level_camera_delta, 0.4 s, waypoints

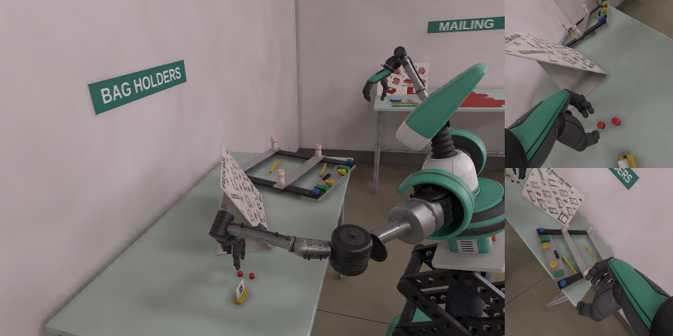R 556 398 1685, -1 100 0, -100 -1 1, 45, tips 15 17 124, 21 76 125, 4 76 125, -13 77 122, -28 79 109. L -97 694 910, -1 100 0, -9 0 -100, 33, tips 15 -23 124, 24 -71 125, 6 -71 125, -10 -40 66, -21 -39 60. Base. Camera 753, -3 39 92, 100 8 0

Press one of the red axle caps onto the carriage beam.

R500500500 L499543503501500499499t500500500r500500501l500500500 B500500500
